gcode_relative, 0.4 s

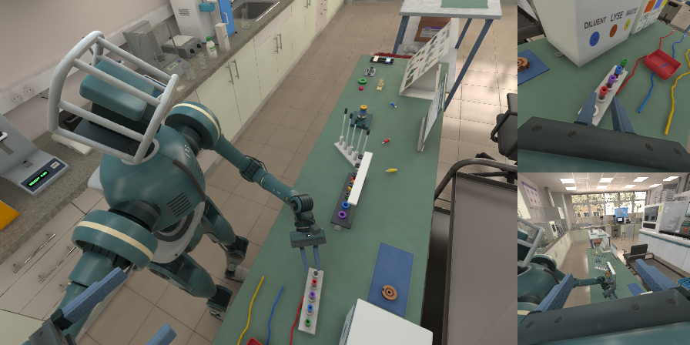R 308 -331 603, 38 92 -10, 92 -36 15, 110. L 499 -43 81, 30 -75 -59, -93 -37 0, 27. Base. Camera 512 -354 924, -27 60 -75, 95 28 -12

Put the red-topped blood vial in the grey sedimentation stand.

T2 G91 G1 X11.0 Y-25.1 Z-19.0
